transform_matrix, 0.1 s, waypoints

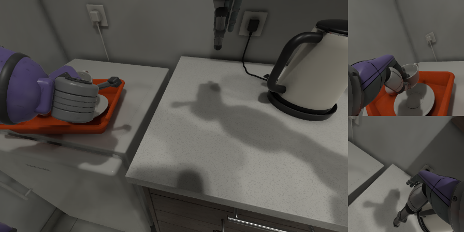R 581 5 206, 0 0 -100, 100 0 0, 96, tips 15 -12 123, 21 106 124, 4 106 125, -13 107 122. L 522 377 44, 50 33 -80, -36 -76 -54, 0, tips 14 -35 124, 24 -48 125, 5 -51 124, -11 -43 56. Camera 191 18 315, 71 16 -69, 22 -98 0
right matrix: -0.001 1.000 0.001 0.581 1.000 0.001 0.000 0.005 0.000 0.001 -1.000 0.206; gripper: 0.096; thumb: 0.015 -0.012 0.123; index: 0.021 0.106 0.124; middle: 0.004 0.106 0.125; ring: -0.013 0.107 0.122
left matrix: 0.788 -0.364 0.496 0.522 -0.559 -0.759 0.332 0.377 0.256 -0.539 -0.802 0.044; gripper: 0.000; thumb: 0.014 -0.035 0.124; index: 0.024 -0.048 0.125; middle: 0.005 -0.051 0.124; ring: -0.011 -0.043 0.056

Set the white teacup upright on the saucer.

right matrix: -0.001 1.000 0.001 0.582 1.000 0.001 0.000 0.005 0.000 0.001 -1.000 0.206
left matrix: 0.791 -0.363 0.493 0.517 -0.558 -0.760 0.334 0.374 0.253 -0.539 -0.803 0.010; thumb: 0.018 -0.055 0.117; index: 0.021 -0.039 0.121; middle: 0.005 -0.044 0.120
